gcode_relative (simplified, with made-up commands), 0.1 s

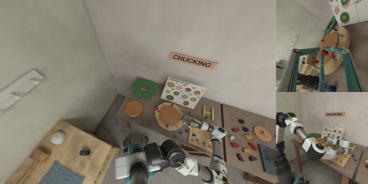R 265 -502 107, 61 78 -14, -9 -11 -99, 18, tips 0 -15 199, 14 8 200, -14 8 200. Base. Head -10 58. Camera 84 -25 1007, 52 -9 -85, -17 -98 -1

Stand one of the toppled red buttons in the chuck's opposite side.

G91 G1 X-0.2 Y0.3 Z-0.1 A0.0 B0.0 C0.0 S3.7
